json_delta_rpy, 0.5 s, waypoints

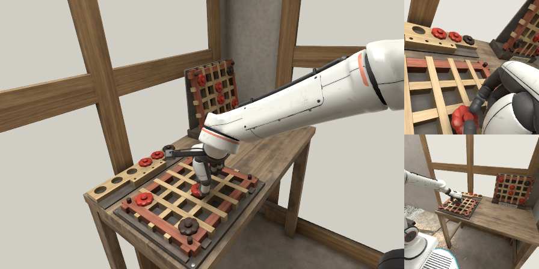R 547 -141 61, 8 1 -100, 66 -75 5, 4, tips 24 47 155, 25 83 157, 9 62 95, -14 59 84, -31 58 77. Base. Camera 213 332 524, 50 -75 -44, -84 -53 -6

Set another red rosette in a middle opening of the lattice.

{"arm": {"position": {"x": 0.1, "y": 0.3, "z": -9.1}, "rotation": {"roll": 0.0, "pitch": -0.1, "yaw": 0.0}, "grip": 0.00, "thumb": {"thumb_x": 0.2, "thumb_y": 3.5, "thumb_z": -1.6}, "index": {"index_x": 0.9, "index_y": -3.9, "index_z": -1.9}, "middle": {"middle_x": 0.0, "middle_y": 0.1, "middle_z": 0.7}, "ring": {"ring_x": 0.0, "ring_y": 0.0, "ring_z": 1.0}, "little": {"little_x": 0.7, "little_y": 0.1, "little_z": 0.2}}}
